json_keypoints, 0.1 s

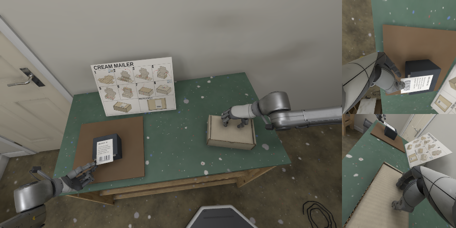R 566 -24 90, 2 0 -100, 35 94 1, 44, tips 14 21 134, 25 82 135, 7 80 135, -11 82 131. L 405 633 95, 68 -69 -25, 18 -18 97, 6, tips 16 -35 134, 17 -68 135, 7 -47 80, -11 -44 71. Base. Camera 184 251 823, 54 3 -84, -4 -100 -6
{"right": {"points": [564.0, -24.1, 209.6, 554.8, -53.7, 89.4, 577.1, 6.2, 89.9], "thumb": [13.7, 20.9, 133.9], "index": [25.1, 82.0, 135.0], "middle": [6.6, 80.0, 134.7], "ring": [-11.5, 82.1, 130.9]}, "left": {"points": [323.7, 716.1, 125.6, 407.5, 631.1, 107.7, 402.9, 635.8, 82.7], "thumb": [16.0, -35.5, 134.4], "index": [17.0, -68.1, 135.2], "middle": [6.7, -47.1, 80.2], "ring": [-10.8, -43.6, 71.4]}, "base": [0.0, 0.0, 0.000]}

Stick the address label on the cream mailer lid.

{"right": {"points": [563.8, -24.7, 206.2, 554.2, -54.3, 85.9, 576.8, 6.2, 86.5], "thumb": [13.3, 20.5, 134.8], "index": [25.1, 82.1, 135.0], "middle": [6.6, 81.3, 134.8], "ring": [-11.5, 82.0, 130.9]}, "left": {"points": [338.9, 703.1, 120.7, 421.7, 618.1, 100.0, 418.0, 621.8, 80.2], "thumb": [17.0, -39.5, 134.4], "index": [17.0, -64.0, 135.3], "middle": [6.6, -47.4, 79.8], "ring": [-10.8, -43.6, 70.9]}}
